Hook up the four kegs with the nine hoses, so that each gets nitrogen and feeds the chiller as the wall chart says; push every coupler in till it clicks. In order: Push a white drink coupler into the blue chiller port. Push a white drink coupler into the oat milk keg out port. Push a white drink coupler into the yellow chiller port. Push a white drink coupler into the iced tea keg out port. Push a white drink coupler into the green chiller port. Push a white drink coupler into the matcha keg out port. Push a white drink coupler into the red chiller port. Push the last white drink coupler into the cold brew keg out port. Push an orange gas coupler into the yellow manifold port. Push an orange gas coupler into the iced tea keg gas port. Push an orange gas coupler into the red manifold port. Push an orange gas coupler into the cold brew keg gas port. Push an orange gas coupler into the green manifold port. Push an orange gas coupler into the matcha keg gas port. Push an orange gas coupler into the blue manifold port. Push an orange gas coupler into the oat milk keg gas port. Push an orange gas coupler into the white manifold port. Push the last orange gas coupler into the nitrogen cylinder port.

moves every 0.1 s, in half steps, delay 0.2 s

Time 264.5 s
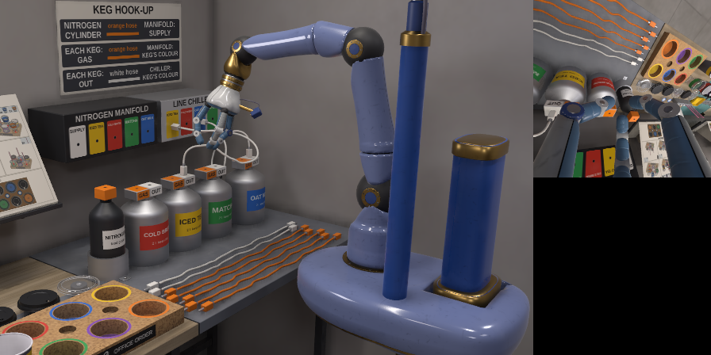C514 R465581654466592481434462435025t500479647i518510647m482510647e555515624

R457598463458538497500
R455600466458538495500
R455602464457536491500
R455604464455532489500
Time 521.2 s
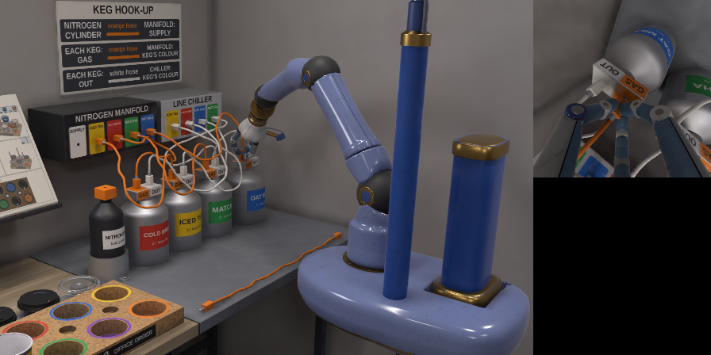C514 R482609760472581551444529423006t500485646i504502640m487507645e534535658

R497522504t499524486i486492490
R497522504t499524486
Rt499524486
R497514504498500500500t499524486
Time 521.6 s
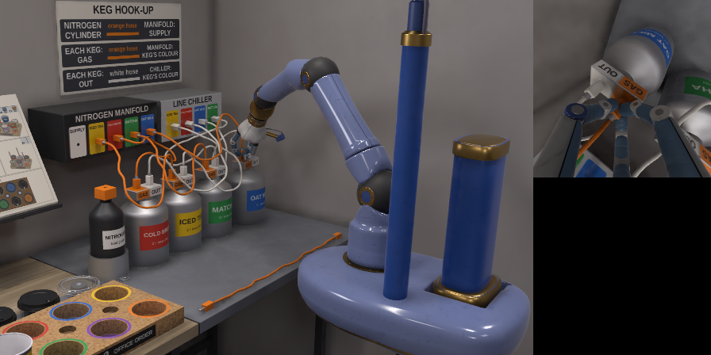C514 R482611760473582550444529422006t500485646i504502640m487507645e534536659

Rt499524486i487492491
Rt499524486
Rt499524486
Rt499524486
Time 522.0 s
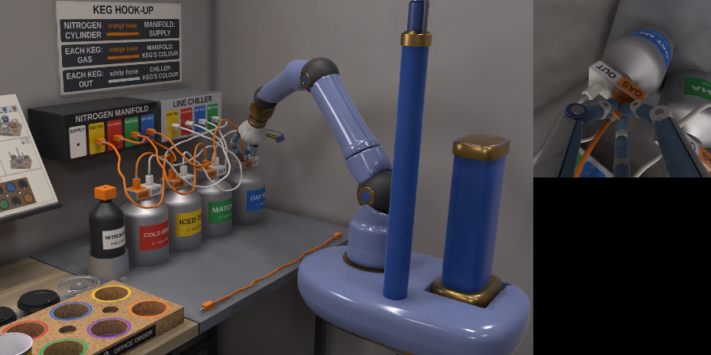C514 R482611760473582550444529422006t500485646i504501640m487507645e534536659

Rt499524486
Rt499524486i488493491
Rt498524485
Rt498524485
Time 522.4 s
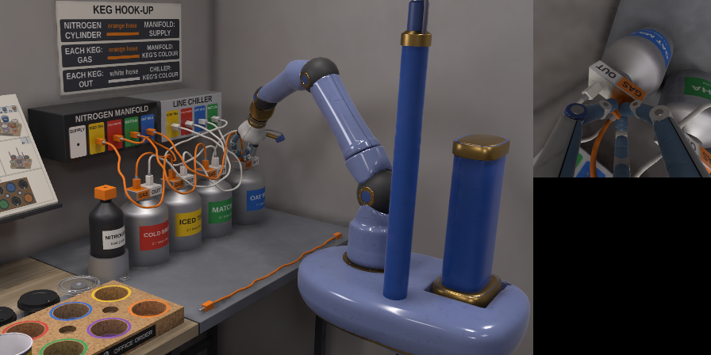C514 R482611760473582550444529422006t500485646i503501640m487507645e534536659

Rt498524485
Rt498524485
Rt499519490i491495494m522484484
R498508502t500507497i497498498m508494496
R498502502t500499500i501500500m499500500
Rt500499500i501501500m499500500
R500502500t500499500i502501500m498500500
